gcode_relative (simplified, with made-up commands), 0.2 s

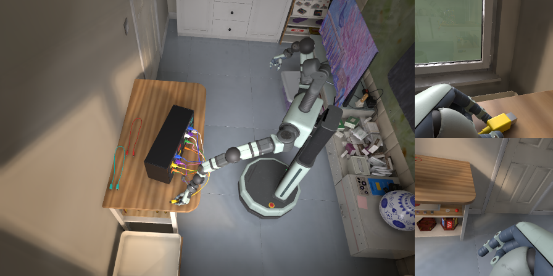R 344 -373 325, -9 51 -85, 97 -17 -20, 21, tips 13 16 104, 13 63 105, 5 37 62, -8 34 55. L 497 699 10, 65 41 -64, 54 -84 1, 5, tips 13 -27 104, 13 -52 104, 6 -37 55, -9 -34 50. Base. Camera 113 1187 1658, 22 -50 -83, -88 -48 5

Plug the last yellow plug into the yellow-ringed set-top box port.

T2 G91 G1 X-0.3 Y0.2 Z2.3 A0.0 B0.0 C0.0 S0.0
T2 M100 (index) 0.9 0.5 0.3
T2 M100 (middle) 0.0 -1.0 -0.5
T2 M100 (ring) 0.0 -1.0 -1.0
